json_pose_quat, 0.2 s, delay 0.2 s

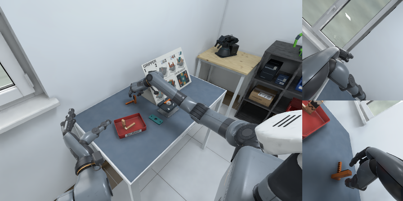R 783 -419 875, 42 -13 -90, 66 72 21, 22, tips 17 20 124, 26 73 125, 6 44 75, -13 41 67. L 556 68 1204, 39 -92 -1, -91 -39 -14, 96, tips 17 13 122, 29 -106 123, 6 -107 125, -18 -107 121. Camera 198 255 1582, 42 -63 -65, -84 -55 0
{"right": {"position": [0.783, -0.419, 0.875], "rotation": [0.227, 0.374, 0.899, 0.021], "gripper": 0.022, "thumb": [0.017, 0.020, 0.124], "index": [0.026, 0.073, 0.125], "middle": [0.006, 0.044, 0.075], "ring": [-0.013, 0.041, 0.067]}, "left": {"position": [0.556, 0.068, 1.204], "rotation": [0.343, 0.564, -0.433, 0.614], "gripper": 0.096, "thumb": [0.017, 0.013, 0.122], "index": [0.029, -0.106, 0.123], "middle": [0.006, -0.107, 0.125], "ring": [-0.018, -0.107, 0.121]}}

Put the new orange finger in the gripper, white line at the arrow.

{"right": {"position": [0.783, -0.419, 0.866], "middle": [0.006, 0.044, 0.074], "ring": [-0.013, 0.041, 0.066]}}
